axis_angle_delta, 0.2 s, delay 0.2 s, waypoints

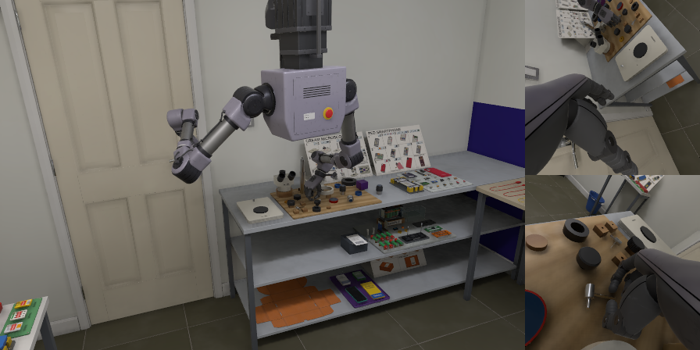R 351 -299 790, 0 1 -100, -7 100 1, 4, tips 16 33 108, 22 60 110, 5 44 74, -11 40 66, -27 38 60. L 454 352 1134, 34 25 -91, -10 97 23, 96, tips 15 12 123, 26 -105 124, 5 -106 125, -16 -106 122, -40 -102 103. Base. Camera -1260 870 1639, 83 -44 -33, -48 -87 -5

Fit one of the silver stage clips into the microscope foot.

right position: 0.0 0.0 -0.5; rotation: -0.87 -0.06 -0.49 0.7; gripper: 0.5; thumb: 0.0 0.0 -0.1; index: 0.0 0.0 0.0; middle: 0.0 0.0 0.0; ring: 0.0 0.0 -0.1; little: 0.0 0.0 0.0
left position: 0.0 -0.1 -0.1; rotation: -0.34 -0.17 0.93 0.9; thumb: 0.0 0.0 0.0; middle: 0.0 0.0 0.0
base: 0.0 0.0 0.0
